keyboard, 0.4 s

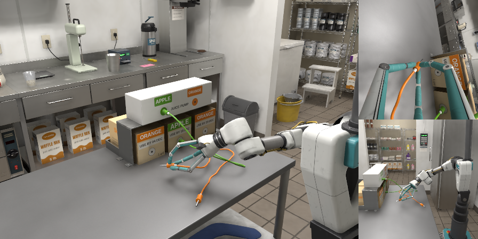R -35 609 1059, -80 56 20, -10 -45 89, 14, tips 0 -14 197, 9 4 197, -13 8 198. Camera 667, 0 37 93, 100 1 0

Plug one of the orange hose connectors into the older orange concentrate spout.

> a8 f1 w26 e16 j2 x13
